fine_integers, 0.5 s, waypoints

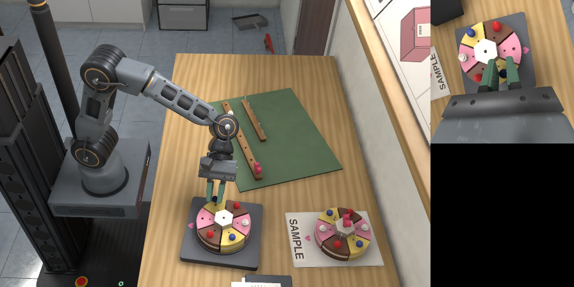R 438 -212 102, -10 -70 -71, -99 14 0, 17. Base. Camera 467 -886 1002, -3 70 -72, 100 4 0
43836,-21174,10191,16236,-18621,6679,1698,0,0,0

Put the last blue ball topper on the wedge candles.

43906,-21041,9621,16092,-18615,6735,1526,12,0,3
